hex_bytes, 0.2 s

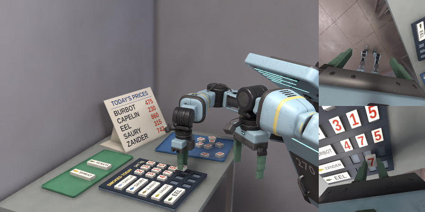R 97 672 1434, 0 100 1, 53 -1 85, 27. L 263 491 1043, 0 100 0, -34 0 94, 110. Base. Camera 741, 0 28 96, 100 0 0

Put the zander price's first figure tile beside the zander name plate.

7F263B87380980078BCF1800800800800800800000800800800
